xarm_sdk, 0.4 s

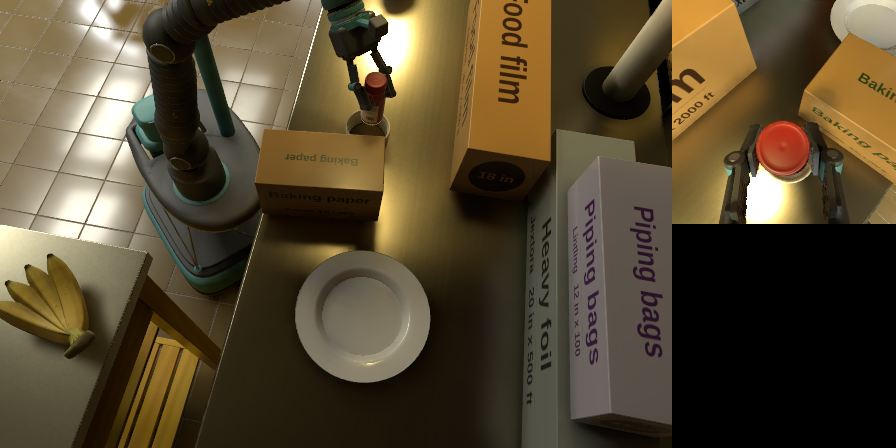R 493 293 1062, 67 1 -74, 1 -100 1, 41. Camera 939 -105 1760, -35 25 -90, 56 83 1
arm.set_servo_cartesian([493.2, 292.9, 1061.8, 179.6, -42.1, 1.1])
arm.set_gripper_position(365)

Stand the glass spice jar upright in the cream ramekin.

arm.set_servo_cartesian([491.0, 290.4, 1059.9, 179.5, -42.0, 0.7])
arm.set_gripper_position(263)
